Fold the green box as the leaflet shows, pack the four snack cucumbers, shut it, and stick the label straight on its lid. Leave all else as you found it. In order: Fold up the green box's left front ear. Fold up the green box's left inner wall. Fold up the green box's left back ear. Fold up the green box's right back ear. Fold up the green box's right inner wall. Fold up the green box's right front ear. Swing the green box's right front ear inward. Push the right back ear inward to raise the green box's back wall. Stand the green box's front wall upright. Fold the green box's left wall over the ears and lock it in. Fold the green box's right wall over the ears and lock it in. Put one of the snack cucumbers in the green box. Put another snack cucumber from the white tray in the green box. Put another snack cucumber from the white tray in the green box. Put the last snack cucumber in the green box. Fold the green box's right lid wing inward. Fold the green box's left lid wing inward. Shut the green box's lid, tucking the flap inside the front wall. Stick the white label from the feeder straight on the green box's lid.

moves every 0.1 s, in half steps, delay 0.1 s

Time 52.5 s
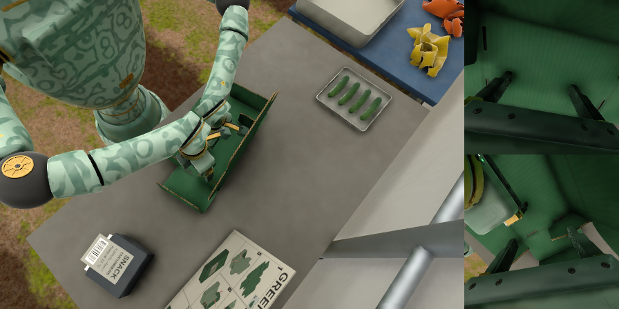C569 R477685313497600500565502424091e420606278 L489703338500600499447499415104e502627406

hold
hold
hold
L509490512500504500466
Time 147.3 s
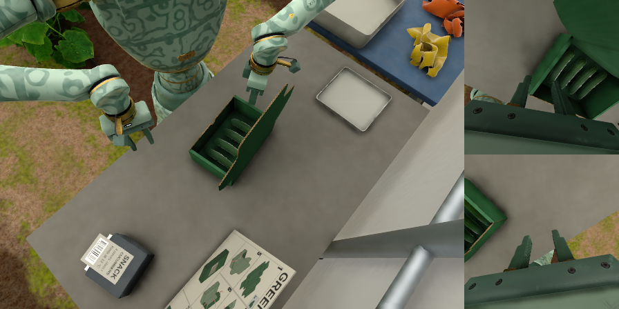C569 R441671323507598484409500458038e369591323 L518675365490599494474491404038e574591411

L500498500500500500500
B499495506
B498486517
B497476530
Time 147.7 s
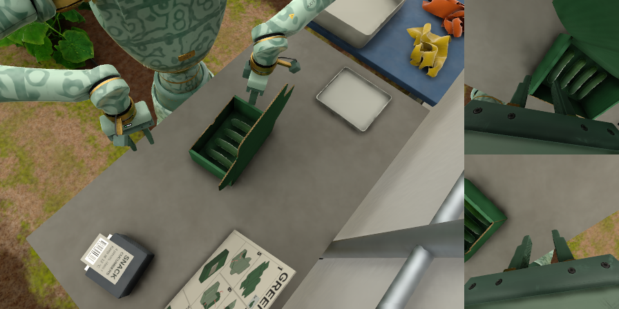C569 R442671322507598484410500457038e370591320 L518675365490599494475492403038e572591413

B495468540
B495461548
B495456555
B494453559
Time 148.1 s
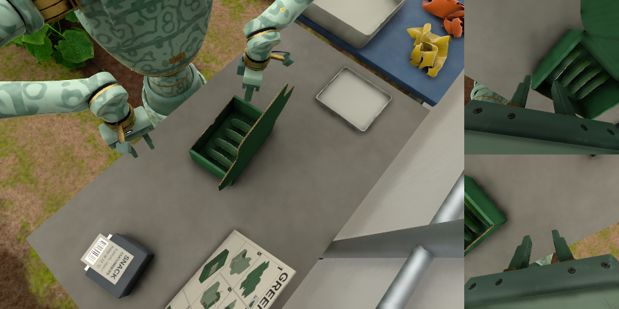C569 R442671317509598485416500445038e372591304 L512675369491599493488492401038e559591424

B494452560
B494454558
B495457554
B495462548
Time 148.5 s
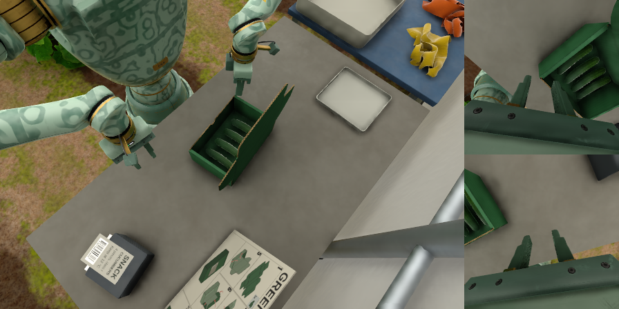C569 R445671310512598487426500433038e376591289 L505675373492599491504492400038e545591434

B496469538
L500500502 B497477528
B498487517
hold
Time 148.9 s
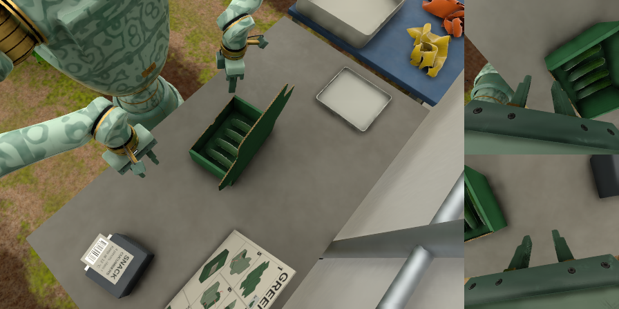C569 R447671305513598489435500424038e382591276 L500675375494599491516492402038e532591440

hold
hold
hold
R510498489513512501500 L515500486499486502500
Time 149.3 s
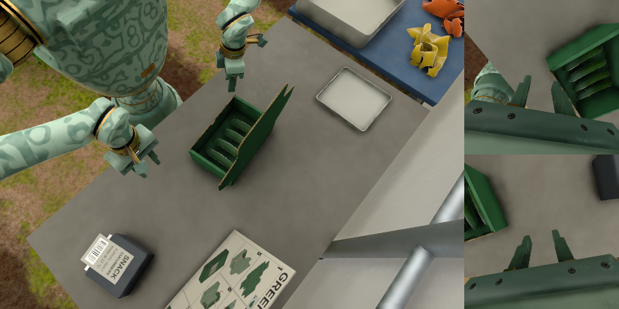C569 R448671306513598489436500423038e383591275 L500675376494599490517492402038e531591441

R524496482523522503500 L535504473499470506500
R530494478528524503500 L541506467498466509500
R527494477528526503500 L541504465498466507500
R527494477527526502500 L541502467498466507500
